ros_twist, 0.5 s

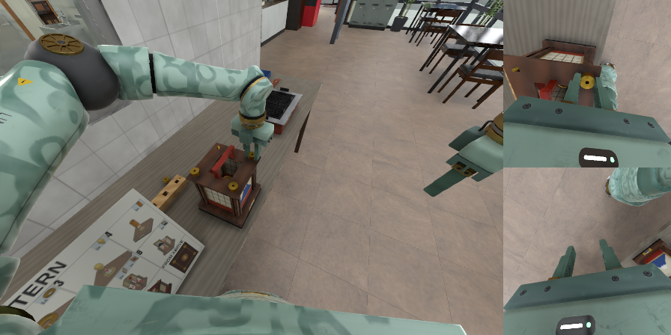R 352 -366 1131, 1 -1 -100, -50 86 -1, 46. L 504 36 1031, -1 0 -100, -42 -91 0, 24. Base. Camera 127 6 1417, 64 5 -77, 8 -100 0

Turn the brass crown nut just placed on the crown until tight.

right_twist: {linear: {x: 0.000, y: 0.000, z: 0.000}, angular: {x: 0.00, y: 0.00, z: 0.00}}
right_gripper: {position: 0.046}
left_twist: {linear: {x: -0.001, y: 0.001, z: -0.001}, angular: {x: 0.02, y: 0.01, z: 1.76}}
left_gripper: {position: 0.035}
cmd_vel: {linear: {x: 0.000, y: 0.000}, angular: {z: 0.000}}
